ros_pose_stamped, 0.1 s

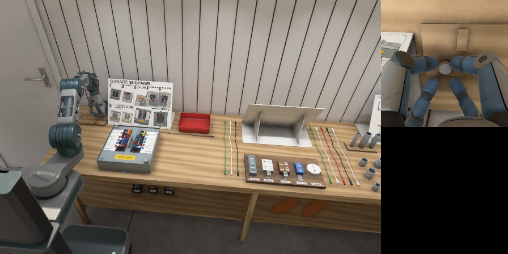R 722 13 850, 0 -6 -100, 71 70 -4, 33, tips 0 -26 158, 26 0 158, 0 26 158, -26 0 158. Base. Camera -635 -696 1939, 76 6 -65, 9 -100 1
pose: {position: {x: 0.7224, y: 0.0130, z: 0.8497}, orientation: {x: 0.385, y: 0.922, z: -0.027, w: 0.011}}
gripper: {position: 0.0333}
thumb: {thumb_x: 0.0000, thumb_y: -0.0263, thumb_z: 0.1578}
index: {index_x: 0.0259, index_y: 0.0000, index_z: 0.1576}
middle: {middle_x: 0.0000, middle_y: 0.0260, middle_z: 0.1576}
ring: {ring_x: -0.0264, ring_y: 0.0000, ring_z: 0.1576}
base: {forward: 0.0000, left: 0.0000, turn_left: 0.000}

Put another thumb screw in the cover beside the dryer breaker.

pose: {position: {x: 0.7225, y: 0.0130, z: 0.8315}, orientation: {x: 0.386, y: 0.922, z: -0.025, w: 0.013}}
gripper: {position: 0.0331}
thumb: {thumb_x: 0.0000, thumb_y: -0.0264, thumb_z: 0.1577}
index: {index_x: 0.0258, index_y: 0.0000, index_z: 0.1577}
middle: {middle_x: 0.0000, middle_y: 0.0257, middle_z: 0.1575}
ring: {ring_x: -0.0264, ring_y: 0.0000, ring_z: 0.1570}
